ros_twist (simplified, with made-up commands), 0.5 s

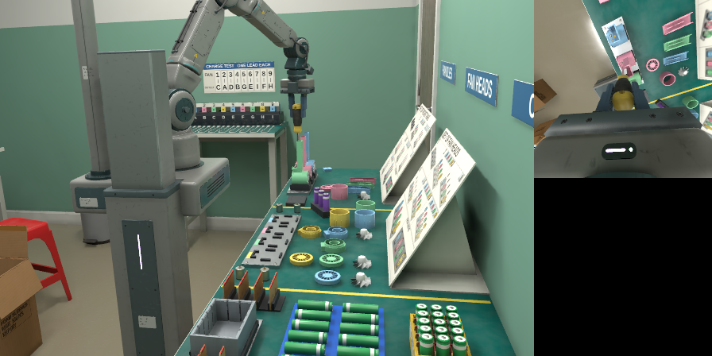R 496 -294 1059, 1 0 -100, -31 -95 0, 31. Base. Camera -1285 -549 1285, 95 20 -24, 20 -98 -4

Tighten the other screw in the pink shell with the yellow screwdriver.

twist: {linear: {x: -0.002, y: 0.008, z: 0.000}, angular: {x: 0.00, y: 0.00, z: 2.04}}
gripper: {position: 0.000}
cmd_vel: {linear: {x: 0.000, y: 0.000}, angular: {z: 0.000}}
